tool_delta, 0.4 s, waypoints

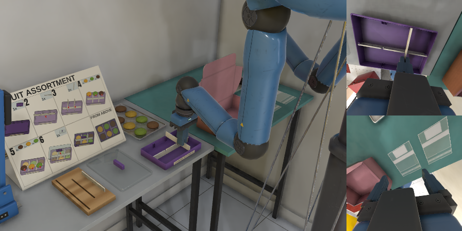R 423 722 1562, 0 100 0, 89 0 45, 94. L 52 804 1201, -5 100 4, 70 0 72, 2. Base. Camera 849, 1 50 86, 100 -3 0

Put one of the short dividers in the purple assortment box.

R500500500 L501500512499493500498 B500500500
